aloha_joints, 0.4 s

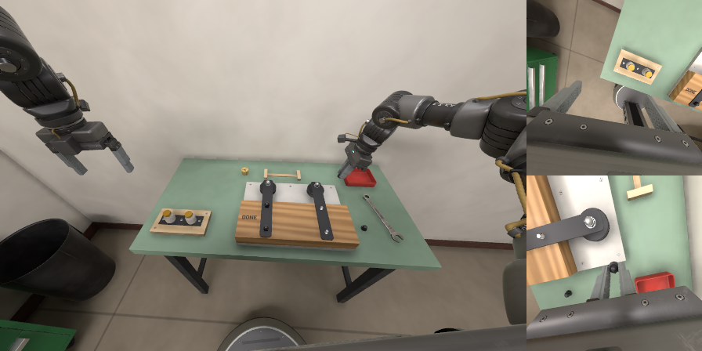R joints 105 40 -123 74 -59 28 47, 616 -361 967, 4 26 -97, 99 -14 0, 16. L joints -41 139 45 101 -74 33 140, 504 382 1145, 0 0 -100, 0 -100 0, 110. Torso joints 755. Base. Camera 132 -7 1454, 71 -5 -70, -7 -100 0
[-0.709, 2.431, 0.780, 1.767, -1.299, 0.572, 2.451, 1.00, 1.840, 0.696, -2.151, 1.297, -1.031, 0.491, 0.817, 0.14, 0.755, 0.000, 0.000, 0.000]

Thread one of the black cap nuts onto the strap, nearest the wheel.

[-0.708, 2.431, 0.779, 1.766, -1.300, 0.573, 2.449, 1.00, 1.858, 0.538, -2.249, 1.225, -1.157, 0.668, -0.059, 0.08, 0.754, 0.000, 0.000, 0.000]
